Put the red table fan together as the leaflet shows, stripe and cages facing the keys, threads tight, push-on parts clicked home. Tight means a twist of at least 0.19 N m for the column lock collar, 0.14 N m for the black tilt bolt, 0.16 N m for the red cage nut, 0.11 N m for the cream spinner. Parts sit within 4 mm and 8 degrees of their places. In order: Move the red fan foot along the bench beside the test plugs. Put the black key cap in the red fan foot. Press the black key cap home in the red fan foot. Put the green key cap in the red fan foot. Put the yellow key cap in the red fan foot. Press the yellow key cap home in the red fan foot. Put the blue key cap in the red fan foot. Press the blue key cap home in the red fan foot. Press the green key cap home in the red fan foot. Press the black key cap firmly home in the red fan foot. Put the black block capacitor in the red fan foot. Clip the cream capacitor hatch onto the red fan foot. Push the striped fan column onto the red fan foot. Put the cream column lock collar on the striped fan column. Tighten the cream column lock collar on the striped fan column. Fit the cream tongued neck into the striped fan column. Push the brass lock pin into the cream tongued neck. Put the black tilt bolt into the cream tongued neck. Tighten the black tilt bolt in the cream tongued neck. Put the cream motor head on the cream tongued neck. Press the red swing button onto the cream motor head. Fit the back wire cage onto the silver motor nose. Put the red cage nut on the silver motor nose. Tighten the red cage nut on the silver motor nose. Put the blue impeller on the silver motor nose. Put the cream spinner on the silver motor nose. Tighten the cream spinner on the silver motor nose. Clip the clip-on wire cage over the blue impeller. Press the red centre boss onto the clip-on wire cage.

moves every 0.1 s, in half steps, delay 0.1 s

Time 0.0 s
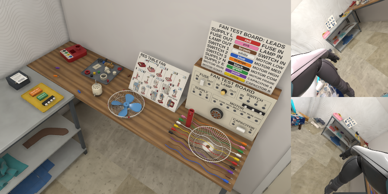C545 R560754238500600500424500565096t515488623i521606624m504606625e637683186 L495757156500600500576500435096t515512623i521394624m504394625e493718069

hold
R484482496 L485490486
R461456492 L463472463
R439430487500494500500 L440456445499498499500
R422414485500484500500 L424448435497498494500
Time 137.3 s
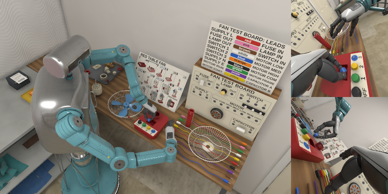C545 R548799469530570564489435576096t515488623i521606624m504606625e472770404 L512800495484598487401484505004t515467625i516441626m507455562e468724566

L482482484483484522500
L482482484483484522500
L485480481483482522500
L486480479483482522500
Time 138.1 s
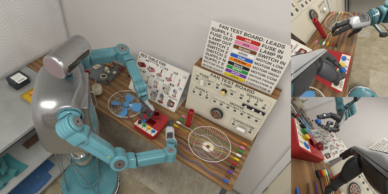C545 R548799469530570564489435576096t515488623i521606624m504606625e472770404 L504790485462580454413452488004t515467625i516441626m507455562e467725568

L499458466472464531500
L503454464470462532500
L510452466467460533500e500502500
L517450467467458533500e500504500
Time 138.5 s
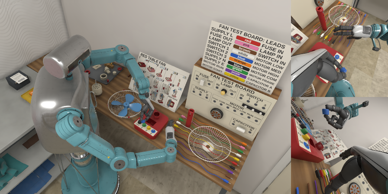C545 R548799469530570564489435576096t515488623i521606624m504606625e472770404 L504780477462559429431430479004t515467625i516441626m507455562e467726568

L526450469469456531500t500492497e500508497
L530452470470456530500e500508497
L537452474469456528500
L542454481469454528500
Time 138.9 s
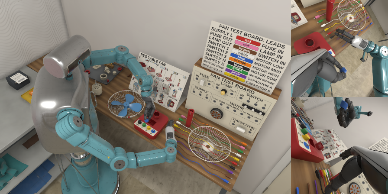C545 R548799469530570564489435576096t515488623i521606624m504606625e472770404 L511768470479532408457412479004t515467624i516441626m507455562e467727567

L549456488471454528500
L553460492473454527500
L555464496473452527500
L557466503473452527500
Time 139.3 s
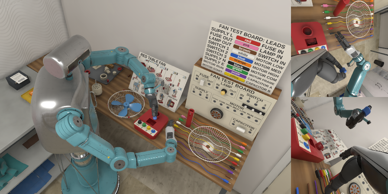C545 R548799469530570564489435576096t515488623i521606624m504606625e472770404 L523758467508510401482402489004t515467624i516441626m507455562e467728566

L561470510473450527500
L563474517474450525500
L563480523474450525500
L562484527474450525500
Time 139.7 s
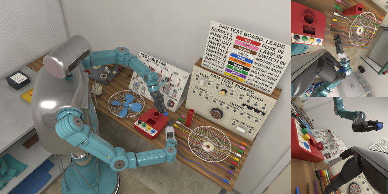C545 R548799469530570564489435576096t515488623i521606624m504606625e472770404 L537751470543496410503400506004t515467624i516441626m507455562e467727566

L561490531476450527500
L554496533477454525500e506480497
L534498523485470516500e503488497
Le500496500
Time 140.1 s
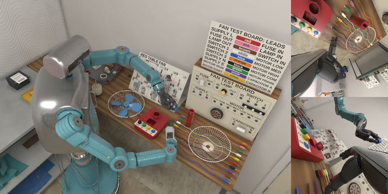C545 R548799469530570564489435576096t515488623i521606624m504606625e472770404 L550749477572492431515405527004t515467624i516441626m507455562e468725565

L501500501
hold
L504500504499496501500
L522502520491478510500
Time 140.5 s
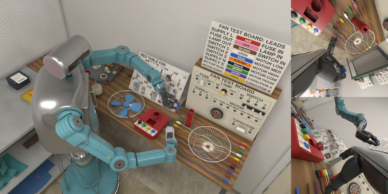C545 R548799470530570564489435576096t515488623i521606624m504606625e472770404 L551749478573492433516405528004t515467624i516441626m507455562e468725565

L541506538482460519500
L546512548477452525500
L542518552476450527500
L538524554477448528500
